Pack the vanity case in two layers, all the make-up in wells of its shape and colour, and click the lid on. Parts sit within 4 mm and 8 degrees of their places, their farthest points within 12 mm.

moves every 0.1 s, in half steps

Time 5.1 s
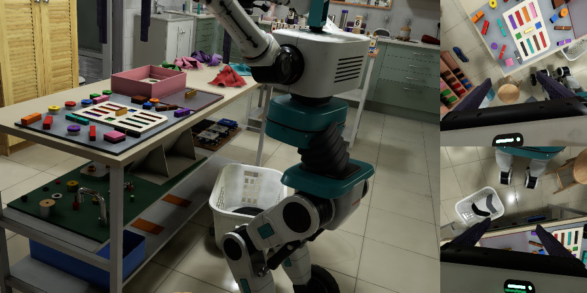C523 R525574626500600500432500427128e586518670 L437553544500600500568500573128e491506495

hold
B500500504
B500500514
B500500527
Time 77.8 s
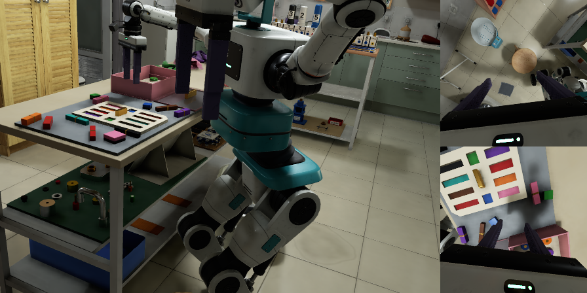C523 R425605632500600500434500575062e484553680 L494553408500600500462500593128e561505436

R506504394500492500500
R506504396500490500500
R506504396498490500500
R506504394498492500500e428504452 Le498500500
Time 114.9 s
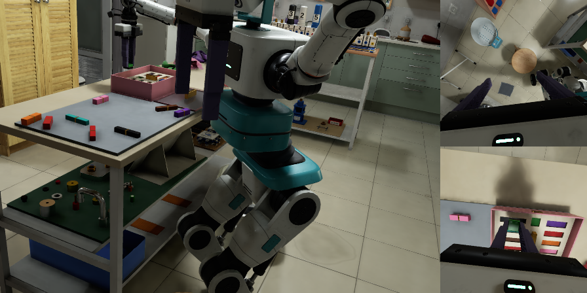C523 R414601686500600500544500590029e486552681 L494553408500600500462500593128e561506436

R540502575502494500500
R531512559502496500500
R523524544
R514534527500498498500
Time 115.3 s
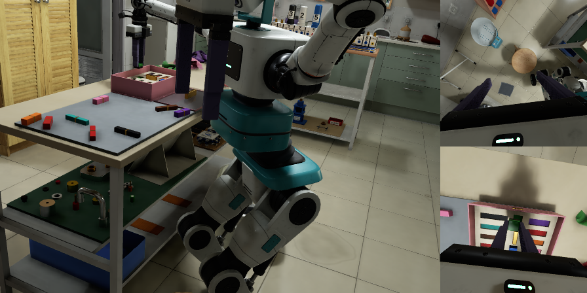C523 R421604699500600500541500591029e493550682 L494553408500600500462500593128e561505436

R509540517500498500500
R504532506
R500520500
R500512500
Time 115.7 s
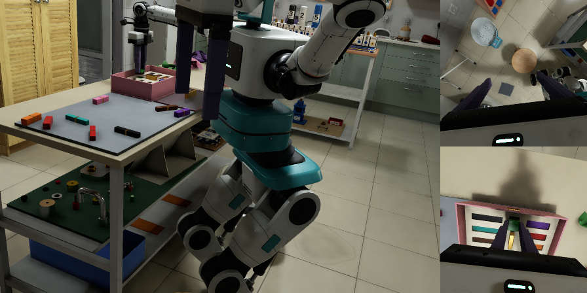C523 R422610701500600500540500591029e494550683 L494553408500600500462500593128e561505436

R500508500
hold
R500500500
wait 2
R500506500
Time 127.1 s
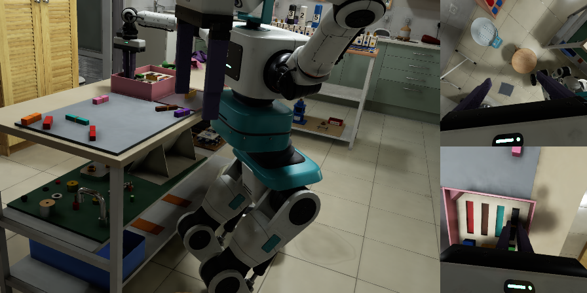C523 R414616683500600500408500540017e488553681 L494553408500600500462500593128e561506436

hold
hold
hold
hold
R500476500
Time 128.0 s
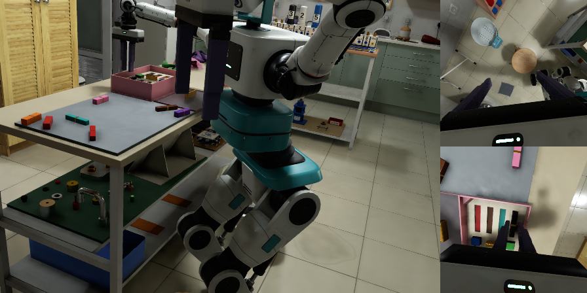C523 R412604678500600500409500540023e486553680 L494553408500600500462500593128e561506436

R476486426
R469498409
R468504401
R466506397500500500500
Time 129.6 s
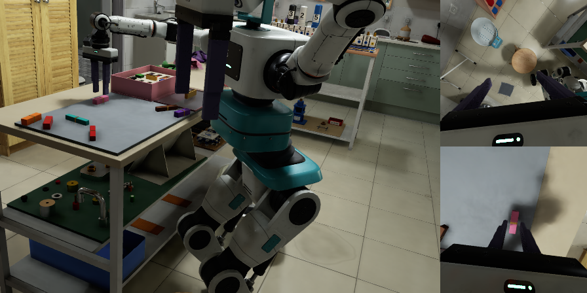C523 R397618631500600500408500540035e462558668 L494553408500600500462500593128e561505436

hold
R500518500
R498534500
R500534500
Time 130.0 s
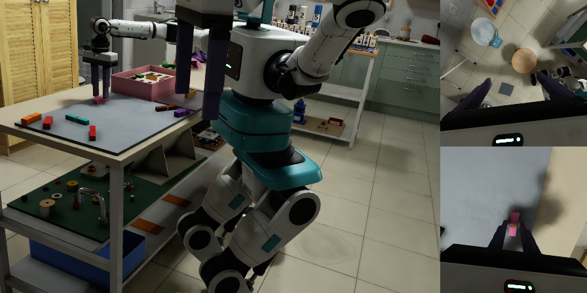C523 R396623631500600500408500540035e462559668 L494553408500600500462500593128e561506436

R500524500
R500512500
hold
R500500500
R500500500500500500482
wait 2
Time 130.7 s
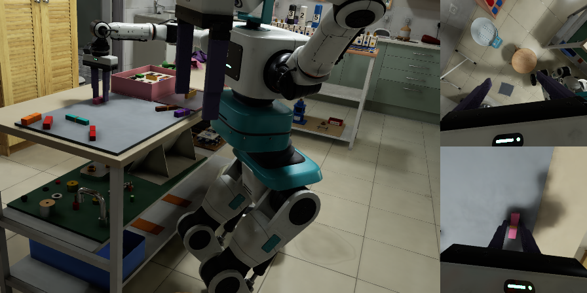C523 R397625631500600500408500540035e462560668 L494553408500600500462500593128e561506436

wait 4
R500500500500500500496
hold
hold
R500478500
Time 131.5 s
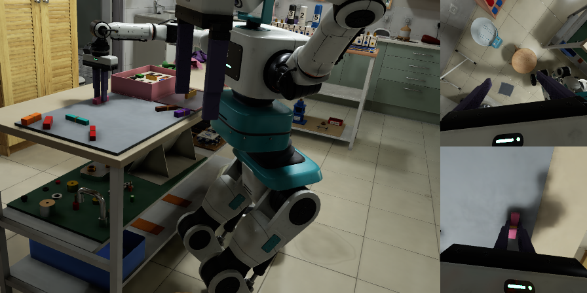C523 R397625631500600500408500540021e462560668 L494553408500600500462500593128e561505436

R500452502
R505426508
R513414515
R526424530
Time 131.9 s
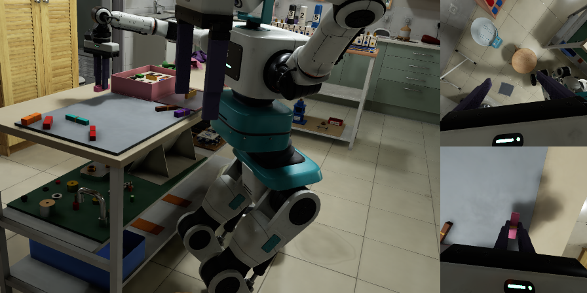C523 R398611633500600500408500540021e463557669 L494553408500600500462500593128e561505436

R537442545
R549464560
R560482573
R568494582
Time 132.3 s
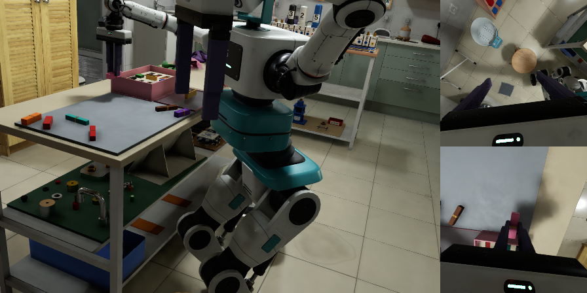C523 R408602645500600500408500540021e474555676 L494553408500600500462500593128e561506436

R568496584
R568498584
R569498586e586500525
R569498586e583502517
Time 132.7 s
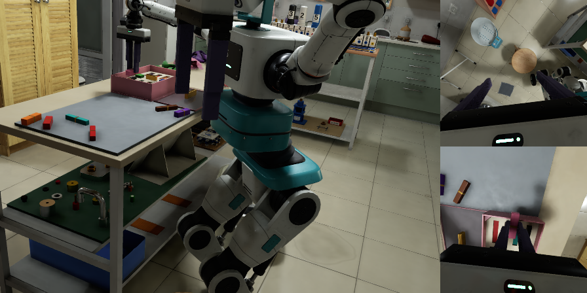C523 R423601664500600500408500540021e494553683 L494553408500600500462500593128e561505436

R570498584e583488511
R570498584e582470505
R569496586e580462498
R569496586e571476496
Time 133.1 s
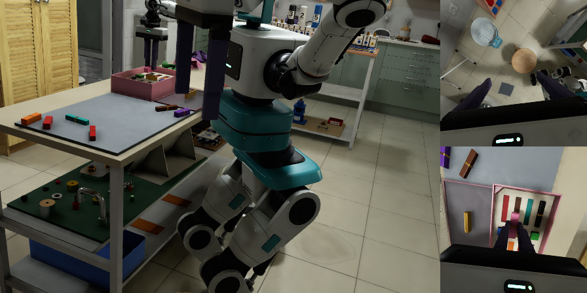C523 R439601683500600500408500540021e512548684 L494553408500600500462500593128e561505436

R567496586
R562500579
R557504571
R546512556
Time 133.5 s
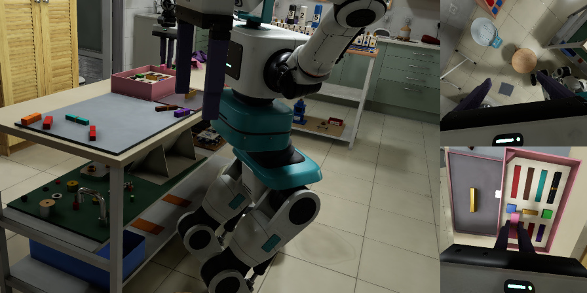C523 R452601700500600499408500540021e524546682 L494553408500600500462500593128e561505436

R533522541
R520534526e516514497
R513540515
R506534506
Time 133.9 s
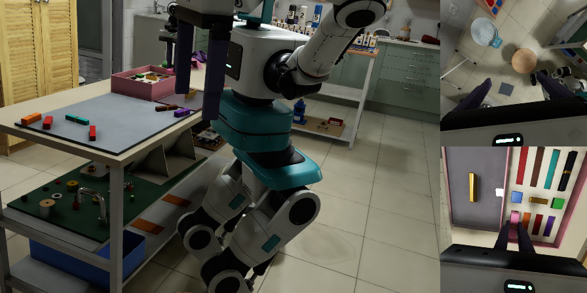C523 R458608707500600500408500540021e528548682 L494553408500600500462500593128e561505436

R502522502
R500512500
R500506500
hold
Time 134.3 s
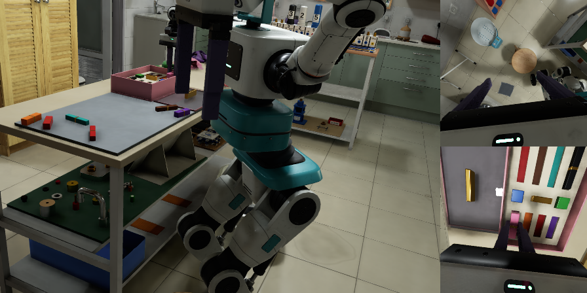C523 R458611707500600500408500540021e529549682 L494553408500600500462500593128e561505436

R500500500
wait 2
R500506500
R500514500
R500516500
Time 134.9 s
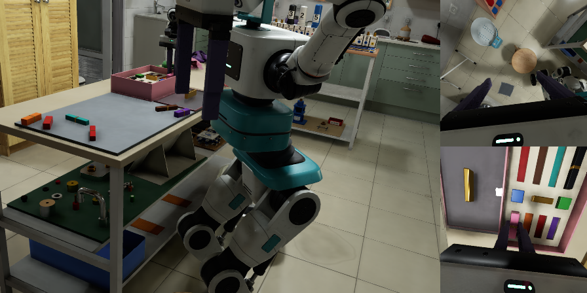C523 R458613707500600500408500540021e529549682 L494553408500600500462500593128e561505436

R500516500
R500512500
R500510500500500500510
R500506500500500500507
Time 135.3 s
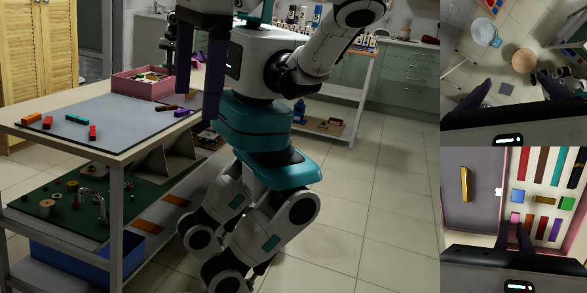C523 R458616707500600500408500540021e529550682 L494553408500600500462500593128e561505436

hold
hold
hold
hold
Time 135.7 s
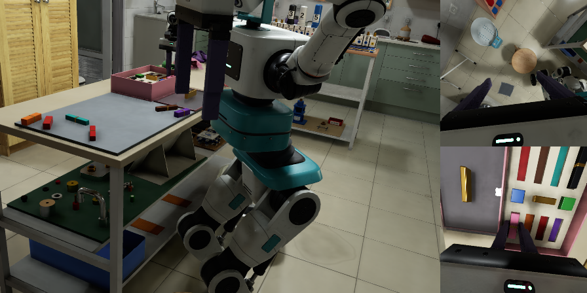C523 R458616707500600500408500540028e529550682 L494553408500600500462500593128e561505436

hold
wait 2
R500478500
R498456496
R493446485e492494501
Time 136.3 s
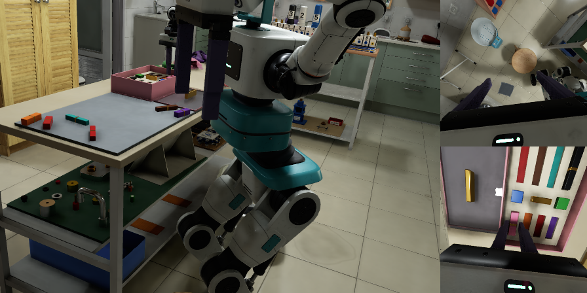C523 R458610706500600500408500540028e529548682 L494553408500600500462500593128e561505436

R484448473500498500508
R474464452500494500500
R463482433500490500500
R454496420500490500500
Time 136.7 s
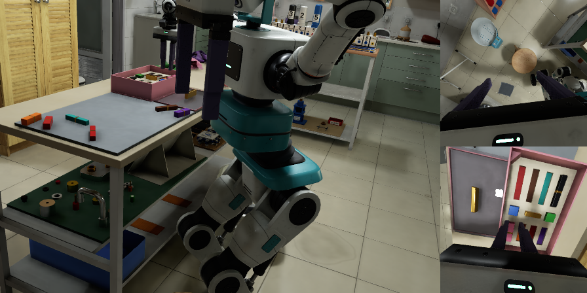C523 R451603695500600501407500536036e525547682 L494553408500600500462500593128e561506436

R449502410500490500500
R447504406498488500500e451508508
R447502408498488500500e443512508
R447502408498488500500e439510505
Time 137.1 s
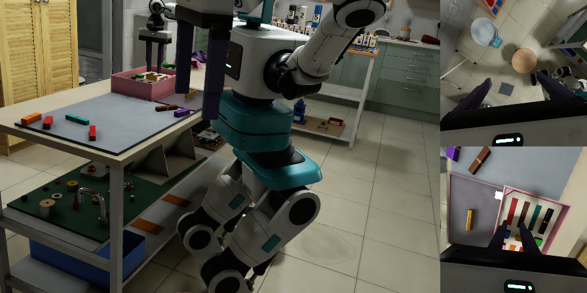C523 R440603674500600500404500527036e515548684 L494553408500600500462500593128e561505436

R447504406500488500500
R447504406500488500500
R449504408498488500500
R447502408498488502500
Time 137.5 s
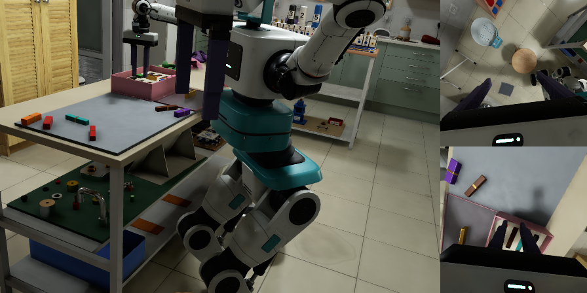C523 R428604654500600500402500518036e498550683 L494553408500600500462500593128e561505436

R447502408500488502500
R447504408500488500500
R447504408498488500500
R449504408498488500500
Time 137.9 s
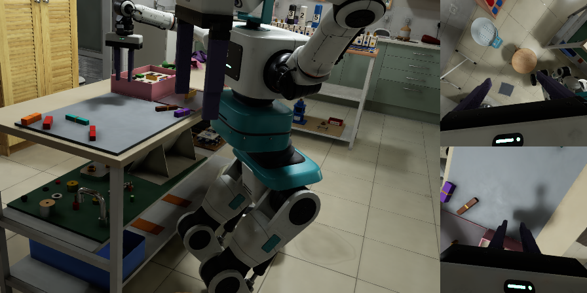C523 R417605633500600500400500509036e478554677 L494553408500600500462500593128e561505436

R449502408500488502500
R447502406500488502500
R447502408500488500500e417510437
R447504408500488500500e423504432
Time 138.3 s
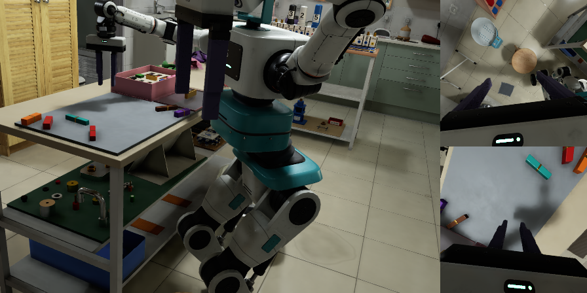C523 R405605613501600500400501500036e458559665 L494553408500600500462500593128e561505436

R447502408500488502500e430508426
R447502408500488502500
R447504406498488502500
R449504406498488502500
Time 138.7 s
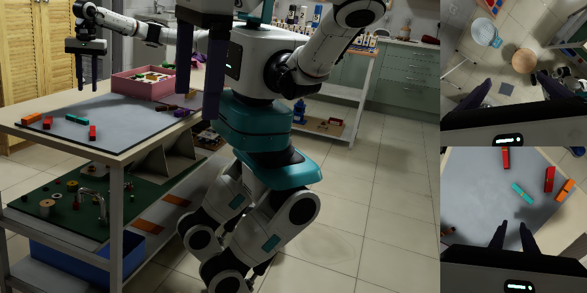C523 R394606592501600500400501491036e443560647 L494553408500600500462500593128e561505436

R449502408500488502500e455480414
R447502408500488502500
R445502409500488502500
R449508414500488502500
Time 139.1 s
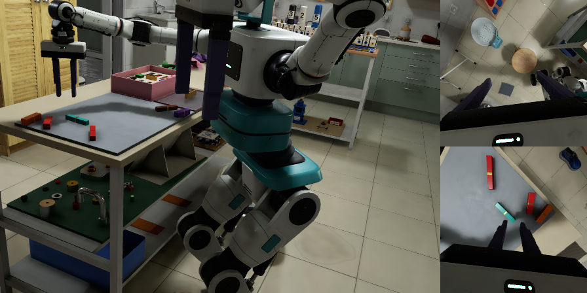C523 R382607572501600501402501482036e434557626 L494553408500600500462500593128e561505436

R452510420500490502500
R461518435500492502500
R470528451498494504500
R480536470498496504500
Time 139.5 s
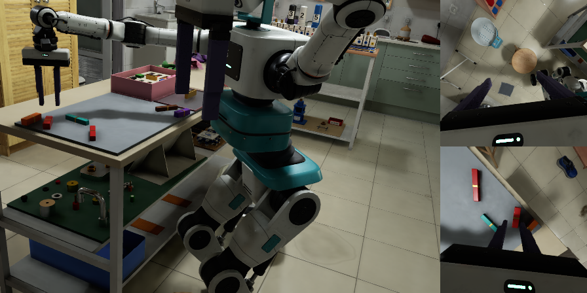C523 R375612558500600500403500476036e432556606 L494553408500600500462500593128e561505436

R489540483
R495532492
R498522500500500500500
R498512500
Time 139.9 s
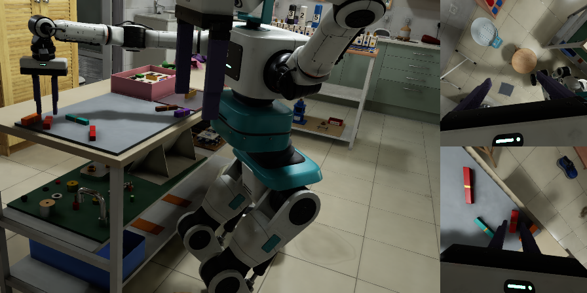C523 R374618557500600500403500476036e432558604 L494553408500600500462500593128e561505436

R500508500
hold
hold
hold
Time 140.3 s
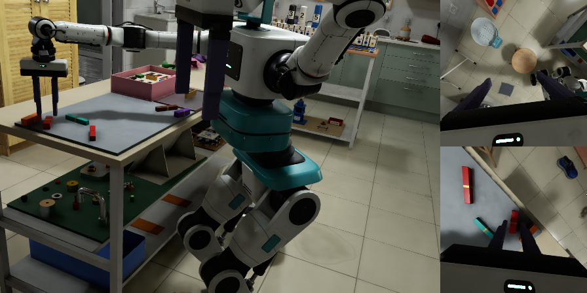C523 R374618557500600500403500476036e432559604 L494553408500600500462500593128e561506436

R500518500
R500534500
R500534500
R500524500
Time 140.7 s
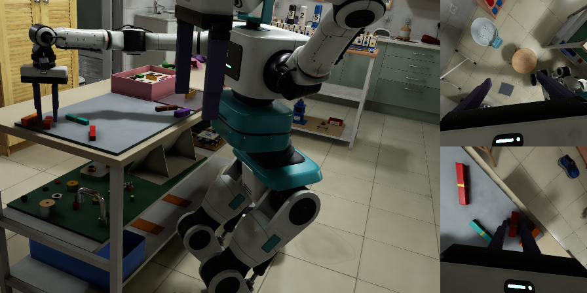C523 R374624557500600500403500476036e432562604 L494553408500600500462500593128e561506436

R500512500
hold
hold
R500500498500500500482
hold
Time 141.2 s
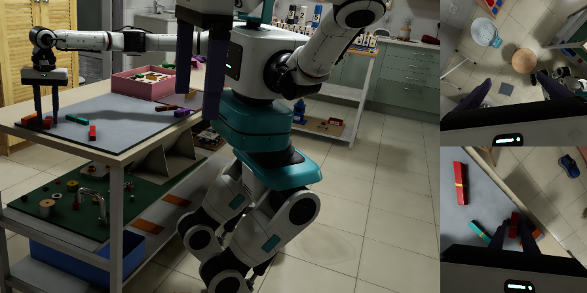C523 R374625557500600500403500476036e432562604 L494553408500600500462500593128e561506436

R500500500
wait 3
R500500500500500500496
hold
hold
